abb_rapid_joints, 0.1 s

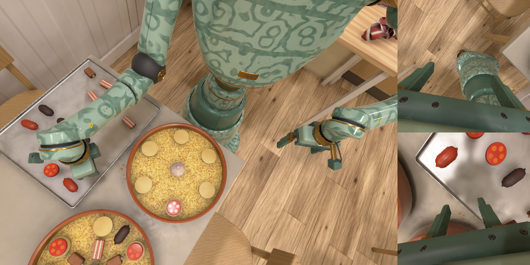R joints 26 5 26 82 128 131 -18, 441 -413 838, 0 1 -100, -85 -53 -1, 53. L joints 32 52 -59 128 87 -114 103, 301 217 890, 0 -1 -100, 0 -100 1, 110. Torso joints 401. Base. Camera 554 -181 1518, -36 10 -93, -12 98 15
T_ROB_R: MoveAbsJ [25.9,5.5,26.3,82.4,127.5,131.5,-17.8], vmax, fine, tool0;
T_ROB_R: g_MoveTo 53.2;
T_ROB_L: MoveAbsJ [32.4,51.7,-59.5,128.3,87.3,-114.0,102.7], vmax, fine, tool0;
T_ROB_L: g_MoveTo 110.0;
Set_torso [401.5];
Set_base [0.0,0.0,0.0];

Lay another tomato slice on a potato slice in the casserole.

T_ROB_R: MoveAbsJ [26.5,8.0,33.8,78.2,129.7,126.1,-14.7], vmax, fine, tool0;
T_ROB_L: MoveAbsJ [32.4,51.6,-59.5,128.3,87.3,-114.0,102.7], vmax, fine, tool0;
Set_base [0.2,0.1,0.0];
